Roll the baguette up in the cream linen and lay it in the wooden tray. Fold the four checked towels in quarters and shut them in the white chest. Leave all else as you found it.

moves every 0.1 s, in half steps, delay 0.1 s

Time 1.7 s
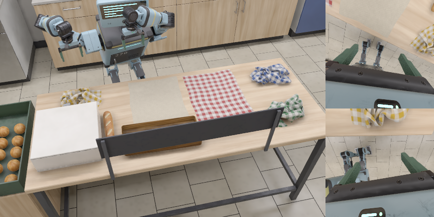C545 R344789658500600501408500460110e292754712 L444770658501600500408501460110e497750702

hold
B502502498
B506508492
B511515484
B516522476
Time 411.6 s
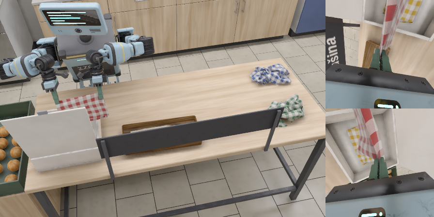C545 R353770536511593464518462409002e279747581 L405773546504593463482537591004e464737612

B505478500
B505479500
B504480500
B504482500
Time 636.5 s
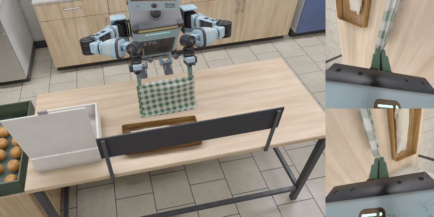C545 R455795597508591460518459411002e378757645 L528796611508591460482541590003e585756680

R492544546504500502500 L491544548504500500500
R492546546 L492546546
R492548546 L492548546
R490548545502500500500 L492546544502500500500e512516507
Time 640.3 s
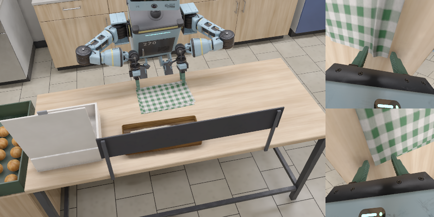C545 R446840641507594466518466408060e366777650 L520840655507594466482534592060e593777683

R504480494508488504500 L496478502508488504500
R509472490508488504500 L494472502508488504500
R511468487508488504500 L490470501508488506500
R511472485508488504500 L490472501510488507500
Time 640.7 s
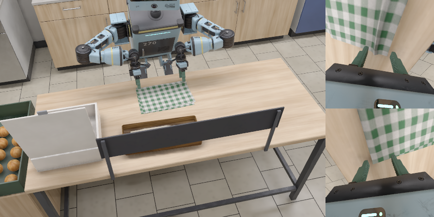C545 R447835639506596471526471408060e366774649 L519835655506596471474529592060e592775683

R513478481508486506500 L490478499508484504500
R515482477508478506500e515482491 L486484499506478506500
R517486473506472506500e515484491 L484490499506472506500
R522488469504470506500e519486489 L482490497506470506500
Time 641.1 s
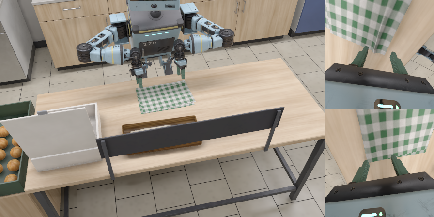C545 R450830635505597478538478410060e370770648 L516830656505597478462522590060e590773682

R526490465504470506500 L480490497506470506500
R530490460506470504500 L478492495506470506500
R532494458506470506500 L476494497506470506500
R532492456504470506500 L474492495504470506500
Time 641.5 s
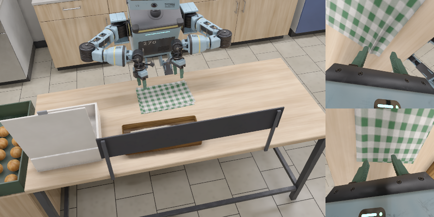C545 R455828628505598483559484421060e375768645 L512828655505598483441516579060e586773678

R532492456504470506500 L474494497506470506500
R534494458506470504500 L472496496506470506500
R534496460506470504500 L472496494506470506500
R532496460504470506500 L472498494506470506500
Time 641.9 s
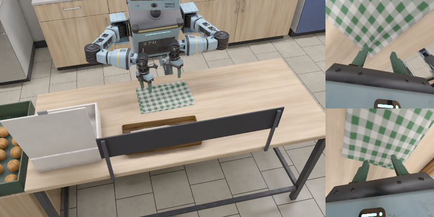C545 R463826618503599489576490436060e384767641 L506827654503599488424510564060e581774675

R536498462502468506500e549494487 L472500494504470504500e477498485
R540502464502468504500e551498487 L470502492500470504500
R542506464502468502497e551502489 L468504492500468504500
R548508463502468500500 L466506490500468504500
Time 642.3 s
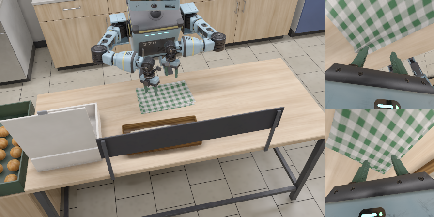C545 R470826611501600492588495452060e395767637 L500827653502600492412506548060e576774671

R552512463502468500500 L462512490500468502500
R552514463502468502500 L462514490500468502500
R552514463502468502500 L462512490500468502500
R550516467502468502500 L464514490500468504500
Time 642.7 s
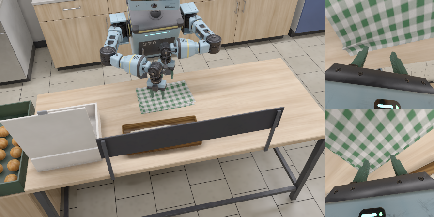C545 R482828602502600495597497478057e409769635 L492829651502600492403504522060e568776668

R544514470502468502496 L468514492500470504500
R539512476502468502500 L472510492500470502500
R531510482502468502495 L478508493500468502500
R521508487502468502500 L486506495500468502500
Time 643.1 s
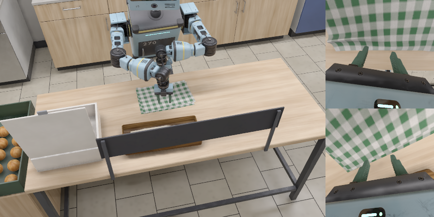C545 R492832596501600499600499502057e423772636 L485831649502600493400502498060e561778666

R510504493500476500500 L492504498500476502500
hold
R500500500500498500500
R500500500
